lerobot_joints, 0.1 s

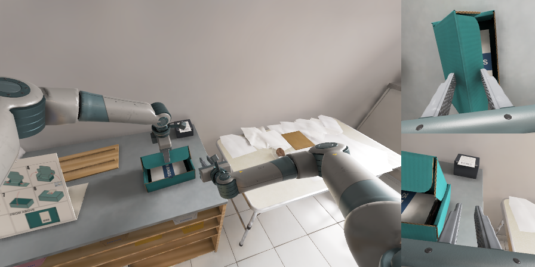R joints 63 43 -103 120 -11 -75 99, 658 -177 117, 90 6 -43, 8 -100 2, 26. L joints 101 9 -120 84 93 -61 -10, 689 9 165, 19 2 -98, -98 -9 -19, 51. Torso joints 781. Base. Camera 139 -24 718, 76 -19 -62, -25 -97 0
{"right_j1.pos": 62.8, "right_j2.pos": 42.8, "right_j3.pos": -102.9, "right_j4.pos": 120.5, "right_j5.pos": -11.3, "right_j6.pos": -75.4, "right_j7.pos": 98.8, "right_grip.pos": 20, "left_j1.pos": 101.3, "left_j2.pos": 8.7, "left_j3.pos": -120.4, "left_j4.pos": 83.7, "left_j5.pos": 93.3, "left_j6.pos": -61.1, "left_j7.pos": -10.5, "left_grip.pos": 40, "t1.pos": 780.8, "forward.pos": 0.0, "left.pos": 0.0, "turn_left.pos": 0.0}

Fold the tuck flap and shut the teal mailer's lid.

{"right_j1.pos": 67.5, "right_j2.pos": 42.2, "right_j3.pos": -106.2, "right_j4.pos": 117.9, "right_j5.pos": -9.7, "right_j6.pos": -72.7, "right_j7.pos": 89.4, "right_grip.pos": 23, "left_j1.pos": 102.2, "left_j2.pos": 7.7, "left_j3.pos": -126.0, "left_j4.pos": 95.8, "left_j5.pos": 73.1, "left_j6.pos": -57.1, "left_j7.pos": 11.4, "left_grip.pos": 39, "t1.pos": 780.7, "forward.pos": -0.1, "left.pos": 0.0, "turn_left.pos": 0.0}
